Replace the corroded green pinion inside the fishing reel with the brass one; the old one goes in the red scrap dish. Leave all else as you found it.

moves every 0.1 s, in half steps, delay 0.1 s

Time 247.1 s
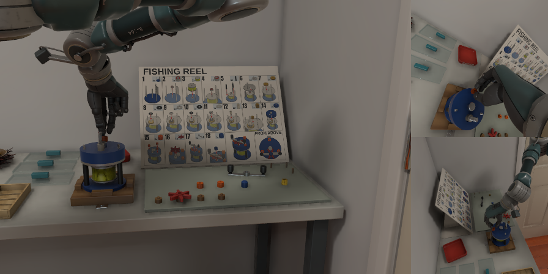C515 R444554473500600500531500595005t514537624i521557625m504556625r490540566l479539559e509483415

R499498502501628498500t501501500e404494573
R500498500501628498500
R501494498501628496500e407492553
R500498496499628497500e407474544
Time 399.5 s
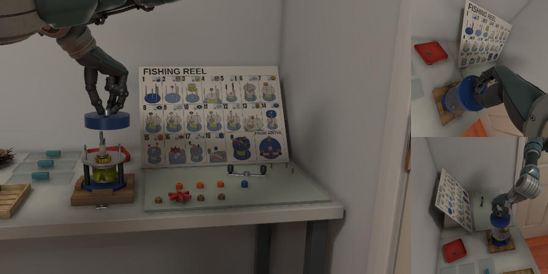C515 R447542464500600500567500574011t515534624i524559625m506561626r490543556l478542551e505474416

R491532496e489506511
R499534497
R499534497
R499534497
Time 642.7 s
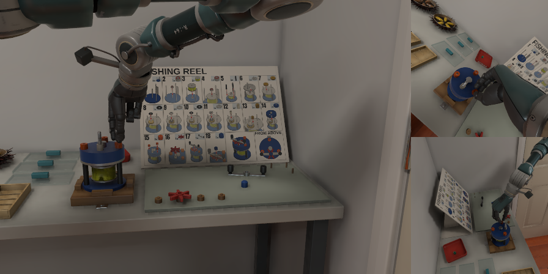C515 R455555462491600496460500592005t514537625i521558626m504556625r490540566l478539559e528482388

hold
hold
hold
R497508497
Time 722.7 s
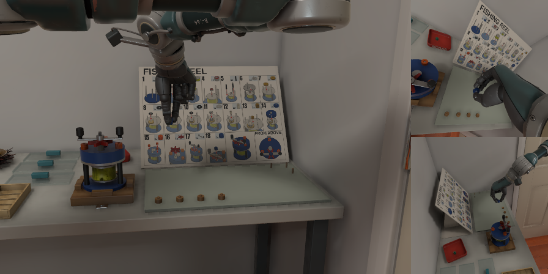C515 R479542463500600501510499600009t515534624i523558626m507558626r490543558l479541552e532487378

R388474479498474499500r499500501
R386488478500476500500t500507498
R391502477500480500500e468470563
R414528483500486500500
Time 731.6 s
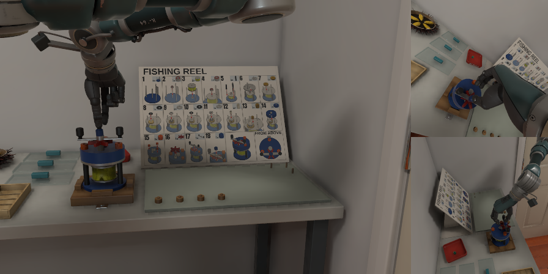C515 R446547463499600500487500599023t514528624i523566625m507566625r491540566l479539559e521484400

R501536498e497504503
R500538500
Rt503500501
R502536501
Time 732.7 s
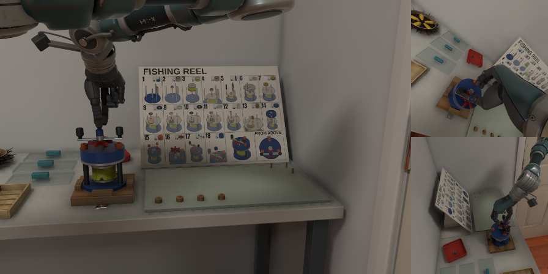C515 R445547463499600500487500599023t514528624i523566625m507566625r491540566l479539559e521483400

R501522498t506500501
R501506496
R501496487
R500488478
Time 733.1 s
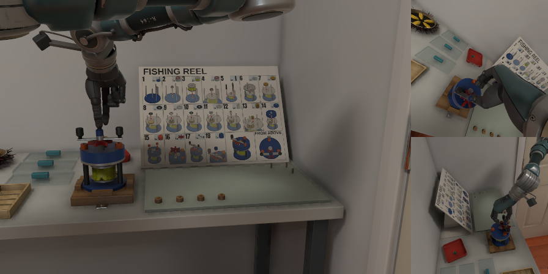C515 R446547462500600499487501599022t518529625i523566625m507566625r491540566l479539559e522483399

R499496470
R501510470t497500499
R502524479t496500499
R499526493
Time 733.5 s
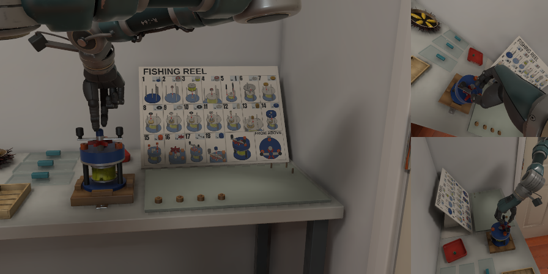C515 R447548458500600500488500599022t517529625i523566625m507566625r491540566l479539559e523484397

R496516499
hold
R499500497
hold
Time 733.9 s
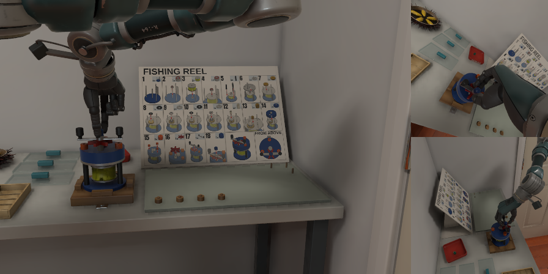C515 R446550458500600500488500599022t515528624i523566625m507566625r491540566l479539559e523485397

Rt500502500i500497500m500498500
Rt500505500i500495500m500495500
Ri500495500
Rt499504500i500495500m500495500
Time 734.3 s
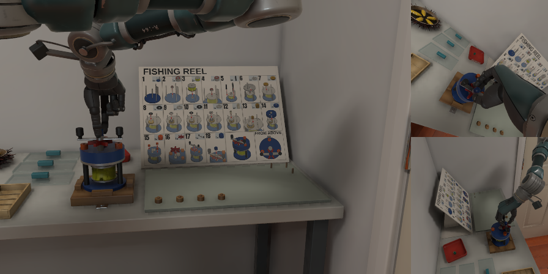C515 R447550458500600500488500599014t516532624i523561625m507562625r491540566l479539559e523485397

Rt499504500i500495500m500495500
Rt500504500i500499500m500495500
Rt500501499i500498499m499499499
Rt501505498i499496498m499498498r500500499l500500499
Rt501507498m499497498r500500497l501500497
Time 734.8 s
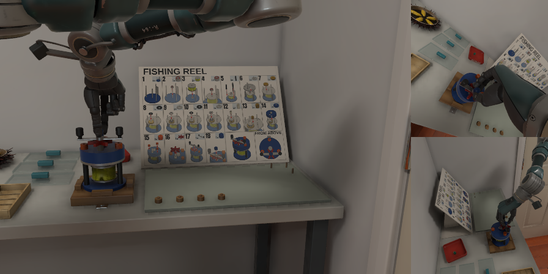C515 R447550458500600500488500599010t515534624i524559625m506559625r491540566l479539559e523485397

Rm500497499
Rr500500497l501501497
Rr500500497
Ri499495499l500500498
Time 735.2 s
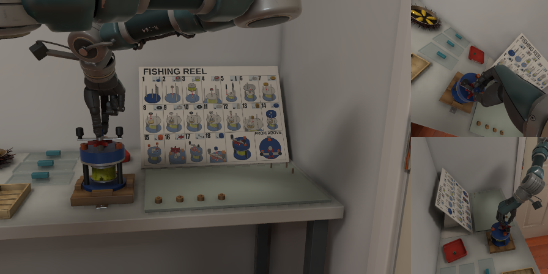C515 R447551458500600500488500599009t515535624i524559625m506559625r491540562l479540555e523485397

Rt500506498r500500497l500500498
Rl500500498
Rr499501498l500501498
R499496497r499501498
Rt500507498l500501499
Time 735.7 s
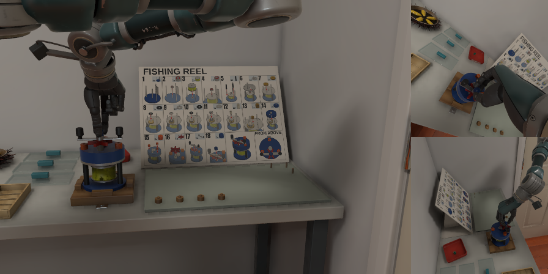C515 R447551458500600500488500599009t515535624i523559626m506559625r490540559l479540553e523485397

R499494497m500497499r500501499l500501499
Rt500508497i499494498m500496498r500501499l500501499
Rr500501499
R496494499r500501499
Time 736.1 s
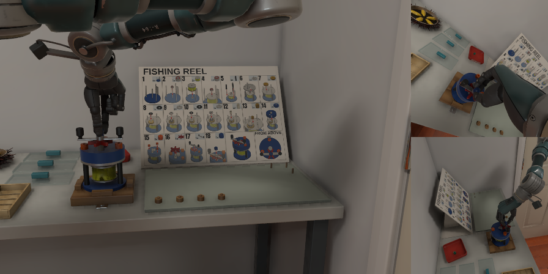C515 R447550458500600500488500599009t515535624i524559626m506559625r490541557l478542551e523485397

Rr500501499
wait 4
Rt500504499i500497499m500498499
R499498497t501500500i500500501m500499500
R499500497t500499500i500501500m500501500
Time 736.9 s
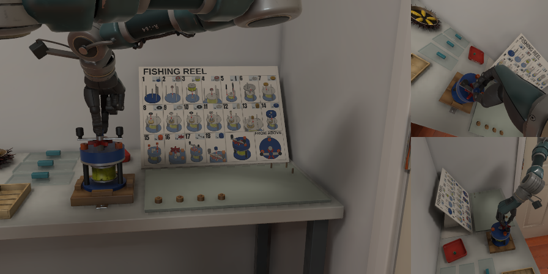C515 R447550458500600500488500599010t515534624i524559626m506559625r490542556l478542551e523485397

R499500497t500499500i500502500m500502500
R497490497t500498500i500503500m500503500
R497474497t500498500i500503500m500503500
R500450496t500492500i500509499m500509500r500500503l500498502
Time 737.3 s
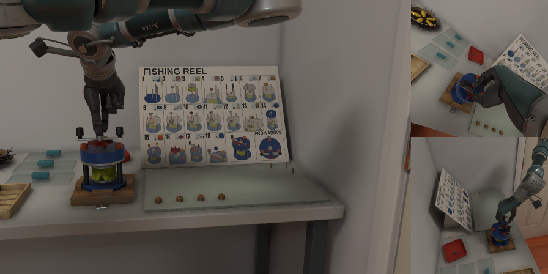C515 R446548458500600500488500599015t515531624i524562626m506562625r490542556l478542551e523484397

R502432490t500488500i500513499m500513500r500499504l501498503
R509412473r500497504l501498506
R515404452i500505500r500499505
R524412430r500500504
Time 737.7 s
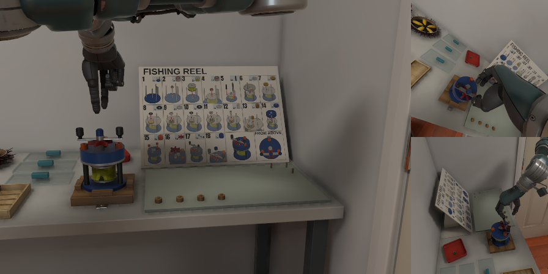C515 R448531453500600500488500599039t515520624i524574625m506574625r490540562l479539557e526481391

R529430417r500501503l500500502
R528450425r500500502l500500502
R519466443r500500502
R508482471
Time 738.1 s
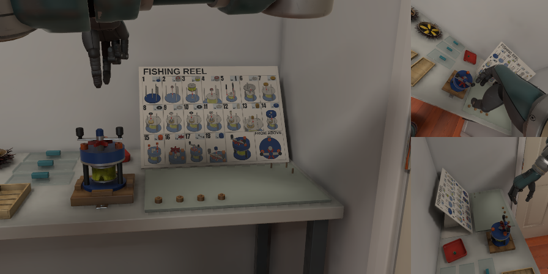C515 R454520439500600501488499599040t515519624i524574625m506575625r490540565l479539559e531483379

R500494489
hold
hold
hold
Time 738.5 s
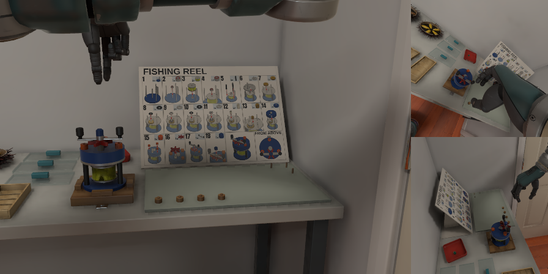C515 R454519438500600500488500599040t515519624i524574625m506575625r490541566l479539560e532483378

hold
hold
hold
hold
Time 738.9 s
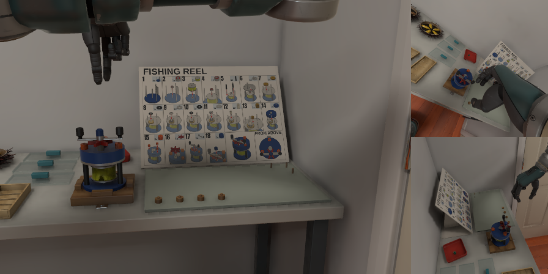C515 R454519438500600500488500599040t515519624i524574625m506575625r490541566l479539560e532483378

hold
hold
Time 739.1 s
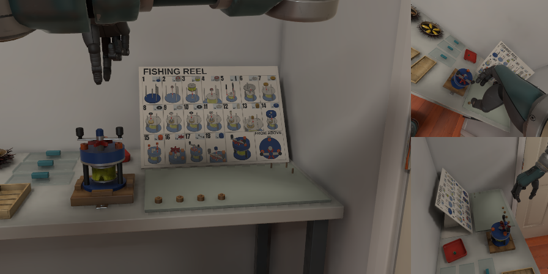C515 R454519438500600500488500599040t515519624i524574625m506575625r490541566l479539560e532483378

hold
hold
hold
hold
hold
R499498497
done
